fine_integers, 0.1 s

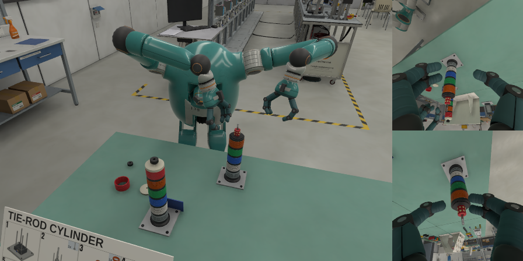R 495 55 243, 14 36 -92, -86 51 6, 39, tips 0 -29 131, 12 26 132, -12 28 133. L 415 278 237, 22 -26 -94, 76 64 0, 55, tips 0 36 134, 12 -36 135, -12 -35 135. Base. Camera 1316 -42 746, -84 0 -54, 0 100 1
49454,5504,24273,-13754,24502,3548,3878,0,-2916,13087,1151,2591,13236,-1152,2753,13271,41497,27780,23665,11893,25572,-2096,5472,0,3640,13404,1152,-3553,13544,-1151,-3530,13508,0,0,0

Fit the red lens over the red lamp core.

50018,-712,22273,-13765,24452,3479,6000,0,-3978,13787,1151,3736,13825,-1152,3790,13861,41491,27715,23661,11894,25583,-2079,5472,0,3666,13377,1151,-3543,13554,-1152,-3538,13516,1,2,1
